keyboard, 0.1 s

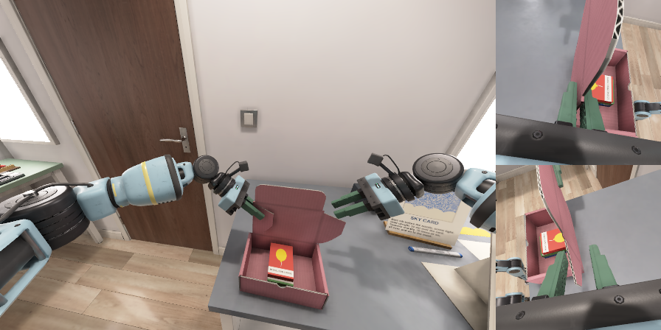R 247 317 342, -73 65 20, 26 0 97, 30. L 37 362 369, 76 62 -18, -24 1 -97, 6. Base. Camera 528, 0 47 88, 100 0 0

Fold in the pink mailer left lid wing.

R> d8 f16 w5 e3 l1 L> x6
